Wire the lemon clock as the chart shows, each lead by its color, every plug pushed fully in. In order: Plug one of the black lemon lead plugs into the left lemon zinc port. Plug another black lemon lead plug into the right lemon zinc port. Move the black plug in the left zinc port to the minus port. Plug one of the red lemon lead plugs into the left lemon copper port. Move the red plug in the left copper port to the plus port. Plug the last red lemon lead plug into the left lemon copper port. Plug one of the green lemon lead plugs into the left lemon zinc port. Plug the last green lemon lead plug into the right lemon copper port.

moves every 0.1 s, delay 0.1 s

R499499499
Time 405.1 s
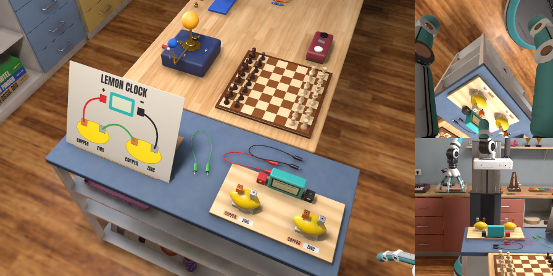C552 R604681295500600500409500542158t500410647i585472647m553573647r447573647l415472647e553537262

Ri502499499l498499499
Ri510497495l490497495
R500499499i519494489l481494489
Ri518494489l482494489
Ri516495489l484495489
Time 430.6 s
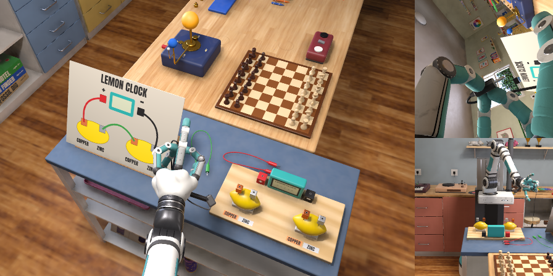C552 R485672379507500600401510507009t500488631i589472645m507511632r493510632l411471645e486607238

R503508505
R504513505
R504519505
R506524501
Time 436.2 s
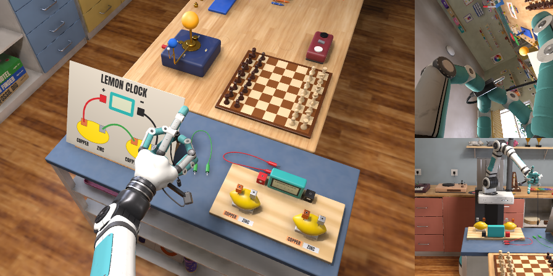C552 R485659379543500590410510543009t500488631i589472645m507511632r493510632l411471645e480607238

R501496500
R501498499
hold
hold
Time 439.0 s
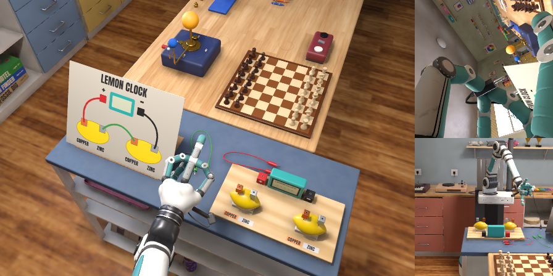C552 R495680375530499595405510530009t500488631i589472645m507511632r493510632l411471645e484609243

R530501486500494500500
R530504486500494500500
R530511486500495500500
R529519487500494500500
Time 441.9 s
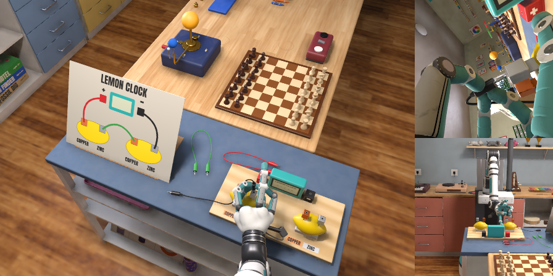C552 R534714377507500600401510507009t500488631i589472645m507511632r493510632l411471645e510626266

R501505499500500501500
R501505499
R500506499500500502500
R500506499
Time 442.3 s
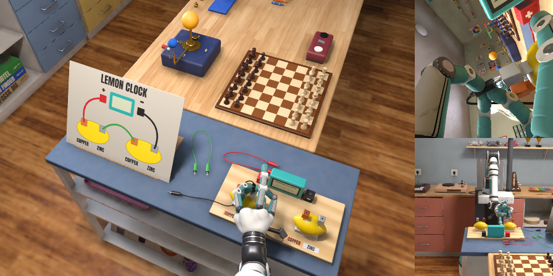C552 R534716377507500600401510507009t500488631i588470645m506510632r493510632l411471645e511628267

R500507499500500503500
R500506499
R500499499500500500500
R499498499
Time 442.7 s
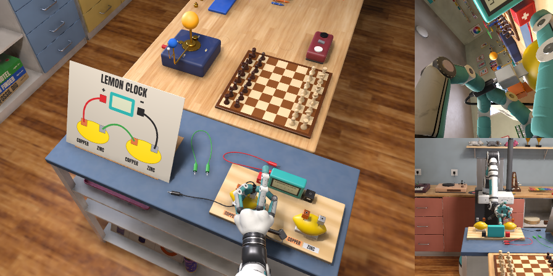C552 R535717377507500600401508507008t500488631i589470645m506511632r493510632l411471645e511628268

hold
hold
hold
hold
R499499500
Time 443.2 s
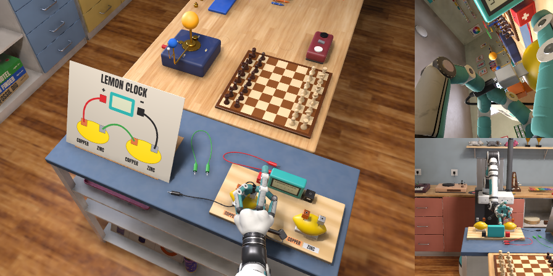C552 R534717377507500600401509507008t500488631i589470645m506511632r493510632l411471645e511628268

R498501501500499502500
R498503501
R498505500500500502500
R498508500500500502500
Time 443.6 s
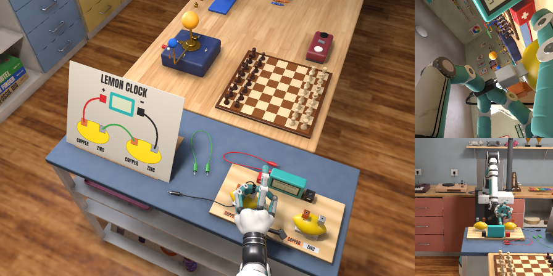C552 R534717377507500600400508507008t500488631i589469644m506510632r493510632l411471645e511628268

R498510500
R498511500500499502500
R498513500
R497513500
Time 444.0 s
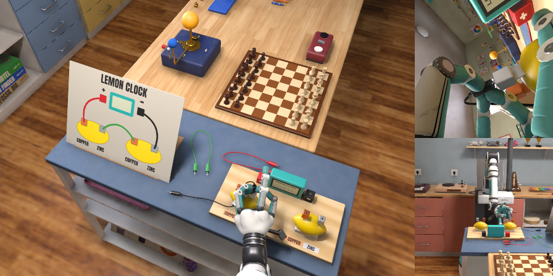C552 R535718377506499600400506506008t500488631i590470644m504510632r492510633l411471645e512630269

R497514500
R497513500499500501500
R498511500
hold
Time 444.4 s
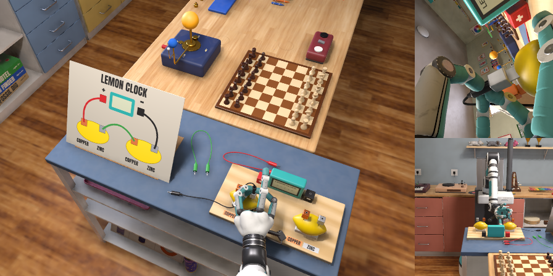C552 R535719377506499600400506506008t500487631i589471645m504510631r492509632l411471645e512631270

hold
hold
hold
hold
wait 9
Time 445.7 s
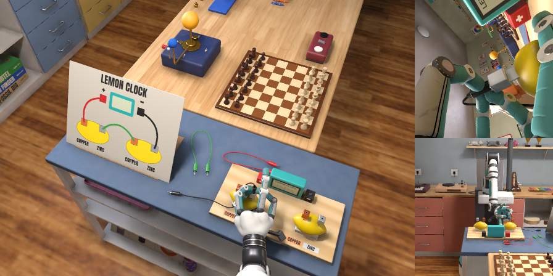C552 R535720377506499600400506506008t500487631i589471645m504510631r491509632l411471645e512631270

R498503500499500501500
R498497500500500501500t500512491m496490492r509491491
R498497500t500509494i506498497m498493494r506493493l494498497
R498497500t500503498i510496495m501498498r502498497l487496492
Rt500497501i519493488m504503500r498503500l480494487
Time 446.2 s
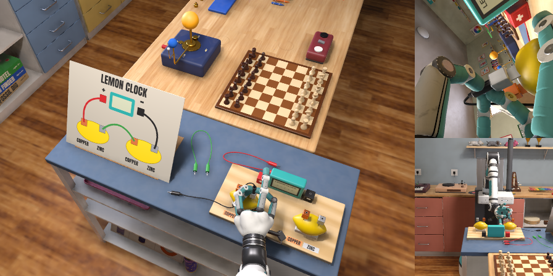C552 R535719377507499600400505507008t500487631i590471644m505510632r493510632l410471645e512630269

R499497500t500498501i516494489m504502501l483495488
R499495499t500495501i507498495m506505501r496505500l488496490
R499493496t500497501i508498494m503502501r498503501l494498495
R499491491t500494501i508498494m503504501r497504501
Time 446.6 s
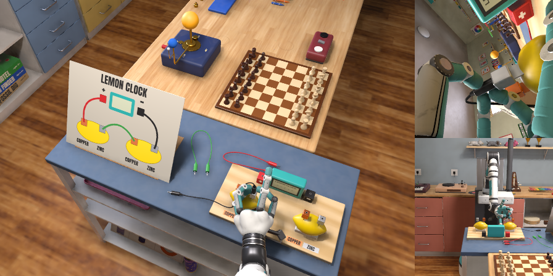C552 R534718377506499600400505506018t500483633i604466637m510513632r490513632l389464631e511629268

R500489486t500497500i511497491m501502500r499502500
R500487481t500497500i506498495m502504500r498503500
R499487477t500500499i502499498m501502500r499501500
R498488479t500498500m502503500r498503500
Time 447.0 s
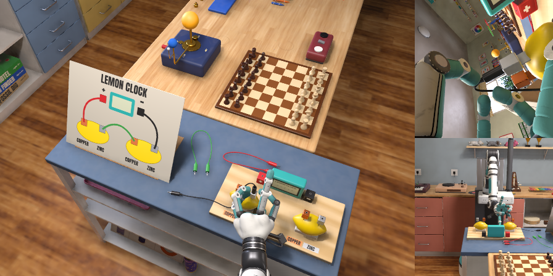C552 R534714372506499600400505507024t500479633i613463629m512516633r489516632l387463629e510625264

R495490485499500501500
R484494495492500505500t500498500
R473498504485500510500r499501500
R467499510479502514500
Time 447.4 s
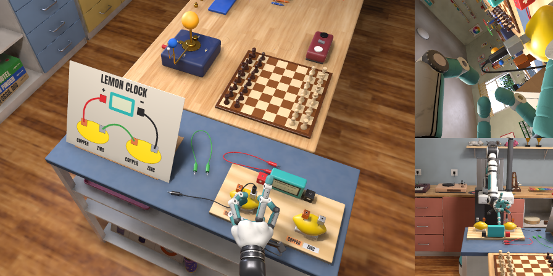C552 R529710366506507600400500506030t500477633i613463629m514519633r487519632l387463629e504617255

R467501512475505517500
R469500512473508519500
R471501512473510519500
R473501512473512518500
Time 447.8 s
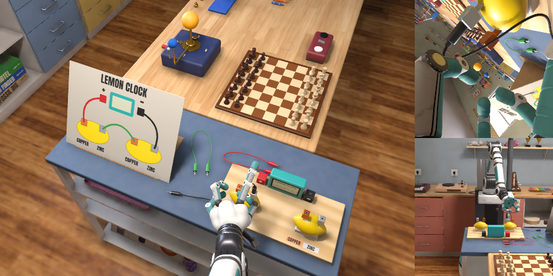C552 R516712371508538592403481516031t500477633i613463629m514519633r486519632l387463629e496612248

R475502511473514518500
R475501511473516517500
R474502511472518516500
R473502512472520514500
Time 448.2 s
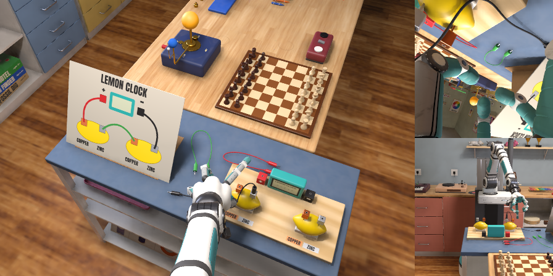C552 R505714377509572569417467546031t500477633i613463629m514519633r486519632l387463629e491612249

R473503512473520513500
R474503512475519512500
R476504511477517510500
R477505511479515508500
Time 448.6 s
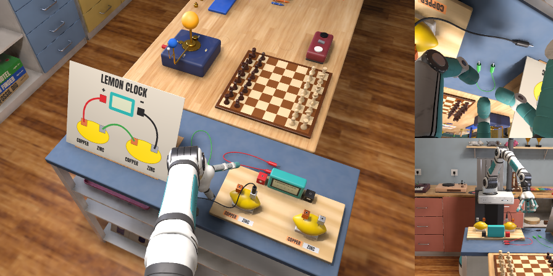C552 R493716382507594533442477578031t500477633i613463629m514519633r486519632l387463629e488622265

R477508511481513506500
R476513511484511505500
R481516508489508504500
R491517503
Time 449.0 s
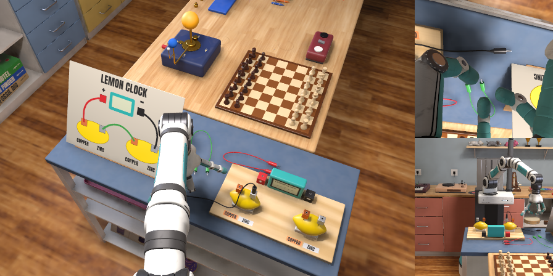C552 R483720386501600504461496592031t500477633i613463629m514519633r486519632l387463629e485640283

R498512499
hold
R500500499500500500500
hold
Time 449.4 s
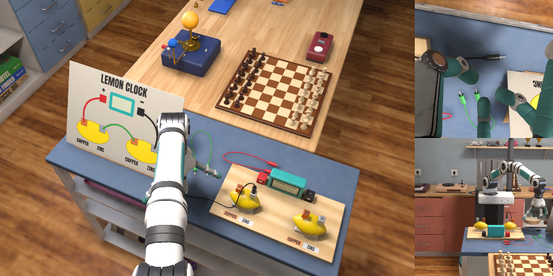C552 R480725387499600500464500593031t500477633i613463629m514519633r486519632l387463629e484646286

hold
R499505499t500499500m501502500r499501500
R497512500500501500500
R495520501500502500500m501501500
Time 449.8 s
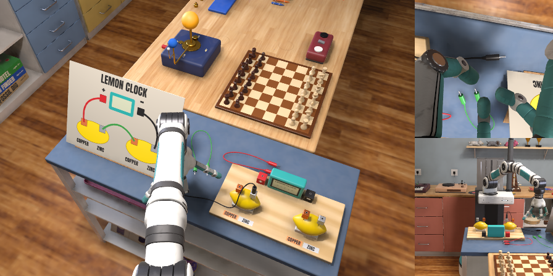C552 R480726388499600500464500593031t500476633i613463629m514519633r486519632l387463629e484646287

R494525502501503500500t500499500
R494530502501504500500
R494532502500504500500
R496530501
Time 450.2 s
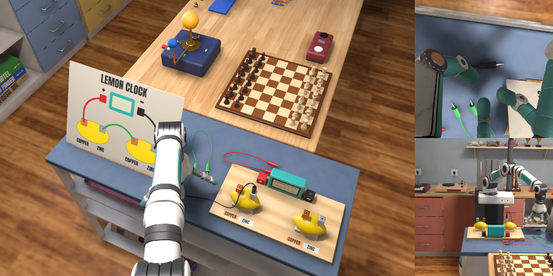C552 R477737389500600500468500595034t500475633i613463629m515520633r485520632l387463629e483651289

R498525500501501500500
R500517499
R500510499
R500505498500500500500
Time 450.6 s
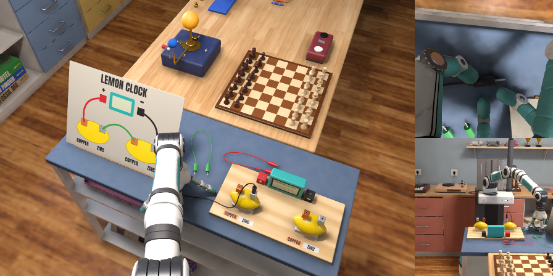C552 R476749390500600500470500596034t500475633i613463629m515520633r485520632l387463629e482656292

hold
hold
R501498499t500502500m499499500r501499500
Rt500505500m497496500r503496500
Rt500505500
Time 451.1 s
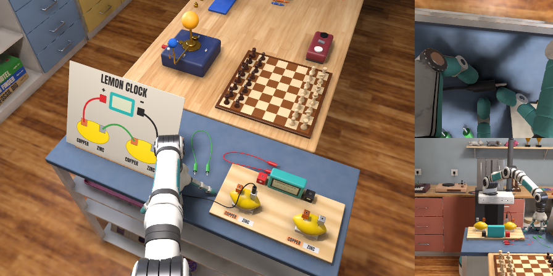C552 R476750389500600500470500596032t500476633i613463629m514520633r486519632l387463629e482657292

Rt500505500m497496500r503496500
Rt500505500m497496500r503496500
Rm497496500r503496500
Rt500505500m497496500r503496500
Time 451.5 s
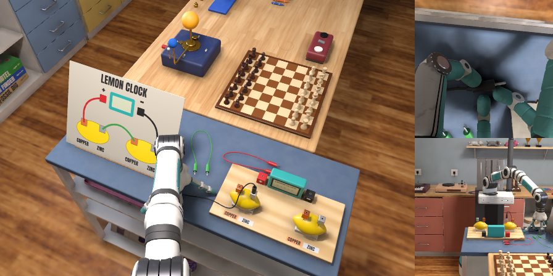C552 R476750389500600500470500596022t500482633i613463629m511516633r489515633l387463629e482657292

Rt500505500m497496500r503496500
Rt500500499m500500499r503496500
Rt500498500r503496500
Rt500500499m499499499r500500499
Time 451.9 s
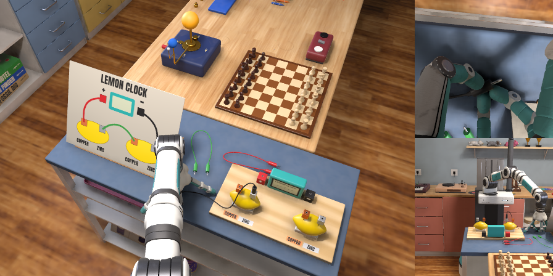C552 R476750389500600500470500596013t500486633i613463629m509513634r492511633l387463629e482657292

Rt500503499i499501501m498497499r500500498l501500501
Ri497501502r500500499l503501502
R500501499i497501503l503501503
R500502499i496501504l503501502
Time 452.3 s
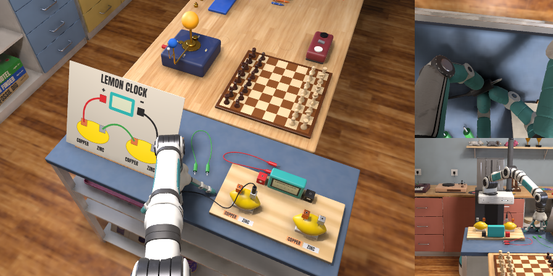C552 R476750389500600500470500596012t500486632i611464631m508512633r492510632l389464631e482657292

R500503499i496502504m499499499l504501503
R500504499i498501502l503501502
Rl503501502
hold
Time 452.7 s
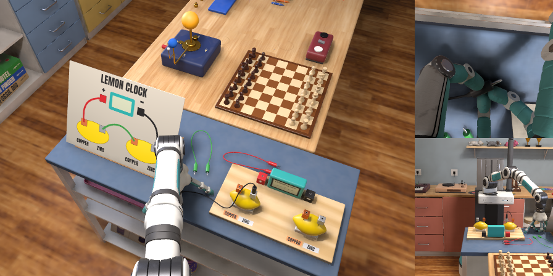C552 R476751389500600500470500596011t500486632i608465634m508511632r493510632l392465633e482657292

hold
Rt500505498m498497498r502496498
R500502499t500509494i499500501m495493494r505493494l503501503
R500498499t500514490i497501503m492489490r508489490l504501504
R500494499i495502504l506502505
R500493498i494502504r507489490
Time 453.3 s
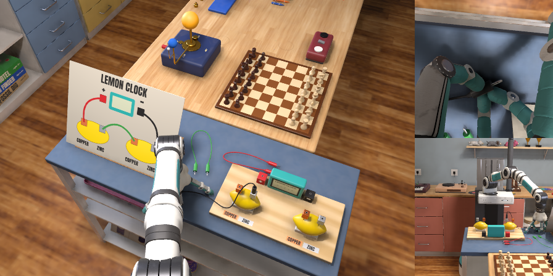C552 R476751389500600500470500596009t500487631i607465634m507511631r494510632l393465634e482657292

R501495498i495502504l506502505
Ri494502504l506502504
Ri494502504r506488490l506502504
R500498499i497501502l503501502
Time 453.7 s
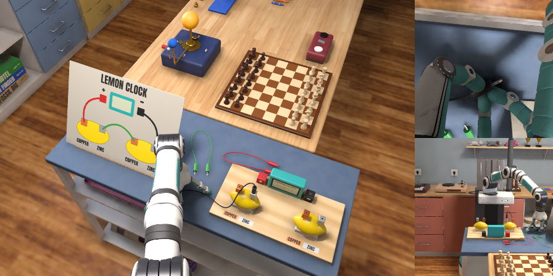C552 R476749389500600500470500596009t500488631i600468640m507511632r494510632l400468640e482656292

R500491499i497501502l504501502
R500483498
R503472497501500500500
R506464495503499499500t500512491l504501502
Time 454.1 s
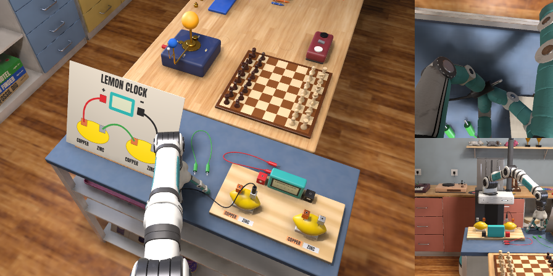C552 R476746389500600500470500596009t500488631i596469642m507511632r494510632l404469642e482655291

R511456492507496497500
R516450489511494496500l504502502
R520446486514493495500
R523446484516491493500
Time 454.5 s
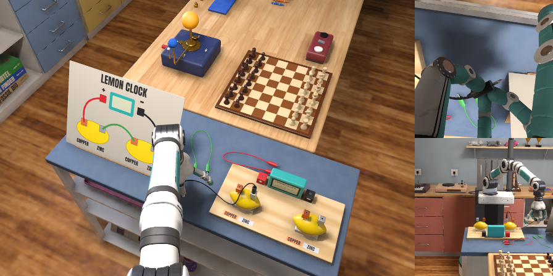C552 R480728387503599510465492593009t500488631i596469643m507511632r494510632l408470644e483639282

R524446483518490492500l502501501
R525445483520489491500
R525444482521487489500
R525445482522486488500
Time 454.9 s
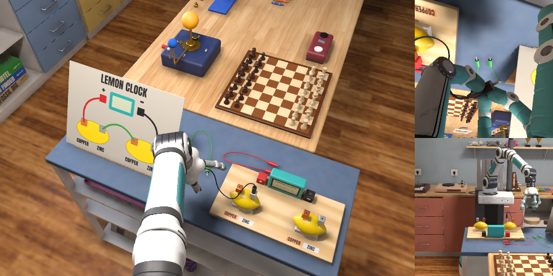C552 R491705381511592537450473582009t500488631i596469643m507511632r494510632l410471645e486618260

R526446482524486487500m492488489
R527446482524486486500
R531450481523486485500
R537456480523487485500
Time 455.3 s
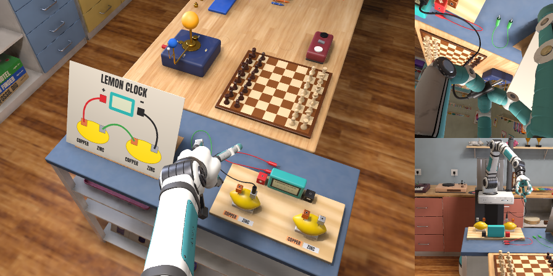C552 R502681375516571569428461557009t500488631i596469643m507511632r494510632l410471645e488606234

R546467479521490483500
R554478479518493482500
R558490479516495481500
R561496479514497481500
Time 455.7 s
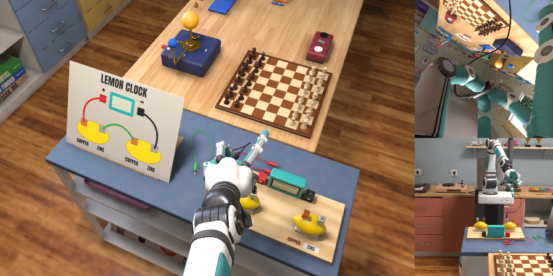C552 R520666366518543589411468533009t500488631i596469643m506511632r494510632l410471645e489603218

R563499479513498481500r505487490
R562503479512498482500
R560511482510499484500
R556521485508498486500
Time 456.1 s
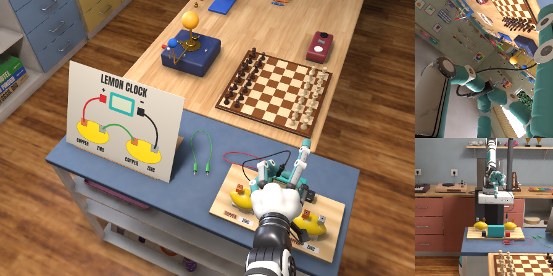C552 R546666358522520596404489524009t500488631i596469643m506511632r494510632l410471645e491603219

R549533490506496488500
R542543494505495491500
R536551497504495494500
R531554499504494496500
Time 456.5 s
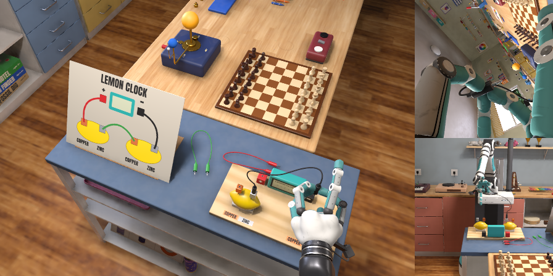C552 R567679353518507598402505518009t500488631i596469643m506511632r493510632l410471645e506608232

R526553501504494497500
R522549503504495498500
R515542505503496499500
R508534508502496499500
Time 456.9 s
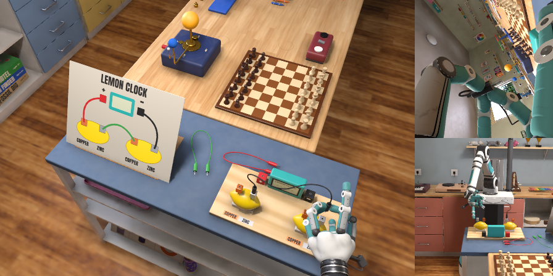C552 R579704354509501600401509509009t500488631i596469643m506511632r493510632l410471645e529624250

R503525507
R501518503
R499509501
R500502500
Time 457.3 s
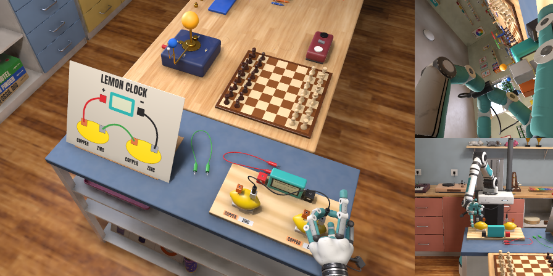C552 R581714356506499600401510506009t500488631i596469643m506511632r493510632l410471645e534630254

hold
hold
hold
R499499499
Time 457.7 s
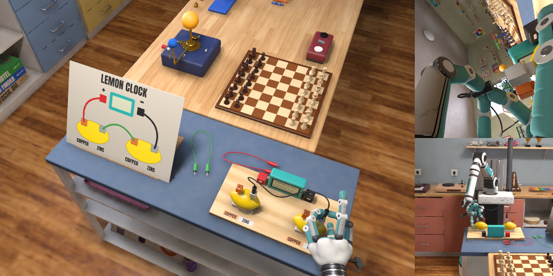C552 R581714357507499600401510507009t500488631i596469643m506511632r493510632l410471645e534631255

hold
hold
hold
hold
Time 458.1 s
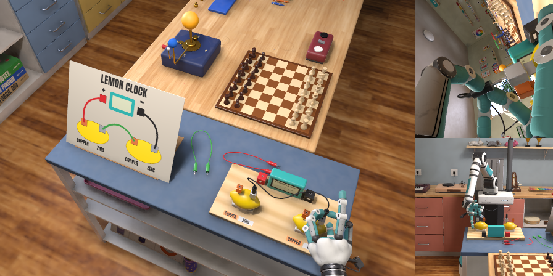C552 R580715357507499600401510507009t500488631i596469643m506511632r493510632l410471645e534631255

hold
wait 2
R500500499501500500500
R499502498501501499500
R499504498
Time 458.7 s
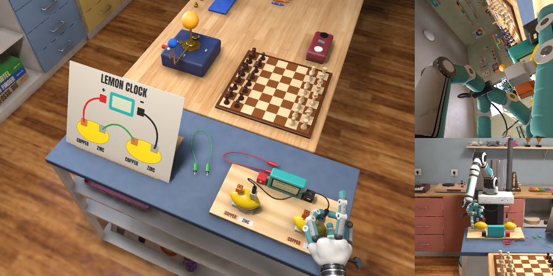C552 R580715357507499600401510507009t500488631i596469643m506511632r493510632l410471645e535631255

R499504499t499512492m493488489r506487489
R500504500
R500504499
R500504499
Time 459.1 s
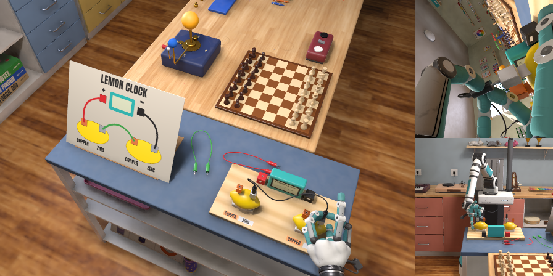C552 R580717356507498600401510508009t500488631i596469643m506511632r493510632l410471645e535632256

R500505499500500501500
R499506499
R499507499500500501500
R499505499
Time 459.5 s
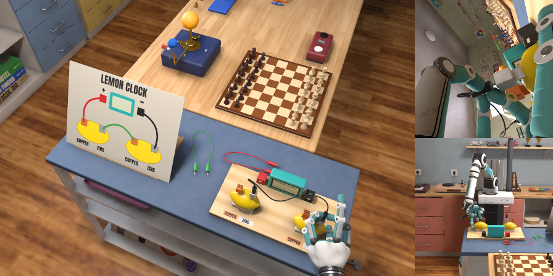C552 R581718356508498600401510508009t500488632i596469643m505511632r493509632l410471645e536633256

hold
R500499499500500500500t499512491m495488489
R499499499t499512491r508488489
Rt499512491
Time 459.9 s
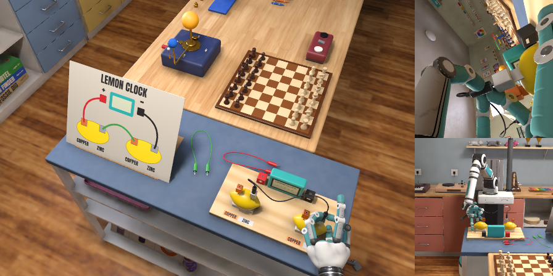C552 R581718356507498600401510508009t500488632i596469643m505511631r492509632l410471645e536634256

Rt499512491m495488489
Rt499512491
Rt499512491
Rt499512491m495488489
R499501500499500500500t499512491
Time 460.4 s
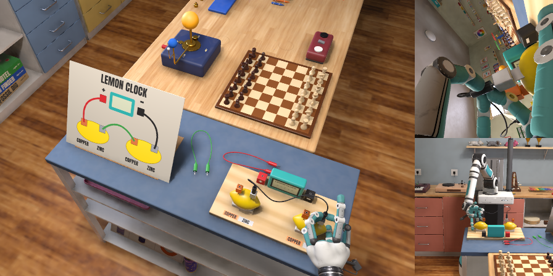C552 R581718356507498600401510508008t500488632i596469643m505511632r493509632l410471645e536634256

R499503500t499512491
R499505499t499512491
R499507499500499501500t499512491
R499509499t498513491
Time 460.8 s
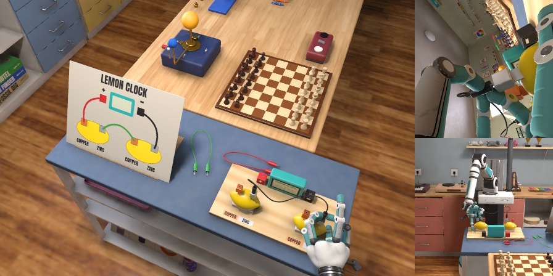C552 R581719357507498600401510507008t500488632i596469643m505511631r492509632l410471645e536634257

R499511499t498512491m496488490r508488488
R499511499t498512491
R499511499t498512491m497488490r508489490
R499512499t500514489m496489491r509490490
